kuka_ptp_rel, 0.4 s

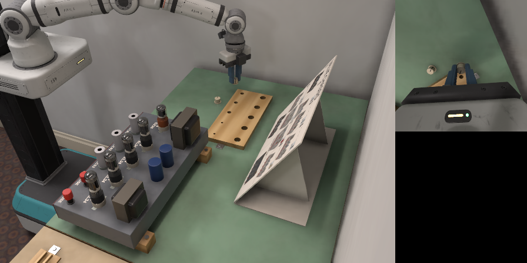R joints -20 75 36 0 70 -129, 769 261 56, 0 0 -100, 51 86 0, 19. Torso joints 534. Base. Camera 1201 -896 795, -36 69 -62, 90 42 -6

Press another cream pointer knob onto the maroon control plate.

PTP_REL {A1 0.73, A2 -1.74, A3 3.08, A4 1.71, A5 -1.58, A6 1.14}
GRIP(0.2)
